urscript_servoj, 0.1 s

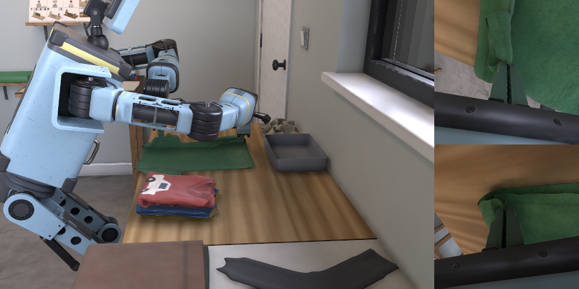R joints 108 27 -83 78 -87 62 -117, 621 -61 39, 13 48 -87, -24 -83 -50, 2. L joints 129 -6 -101 109 -82 97 -81, 319 -26 75, 9 35 -93, -25 -90 -36, 2. Torso joints 365. Base. Camera 37 -1469 602, 30 88 -36, 94 -33 0
servoj([1.8792, 0.4739, -1.4544, 1.3575, -1.5195, 1.0801, -2.0486]) # right
rq_move(249) # right
servoj([2.2498, -0.1104, -1.7597, 1.9073, -1.4265, 1.6907, -1.4191]) # left
rq_move(250) # left
set_torso([0.365])
set_base([0.000, 0.000, 0.0000])

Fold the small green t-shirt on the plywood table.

servoj([1.8492, 0.5008, -1.4398, 1.3783, -1.5154, 1.0380, -2.0720]) # right
rq_move(246) # right
servoj([2.2263, -0.1621, -1.7928, 1.8596, -1.4444, 1.6924, -1.4132]) # left
rq_move(246) # left
set_base([0.000, 0.000, -0.0001])
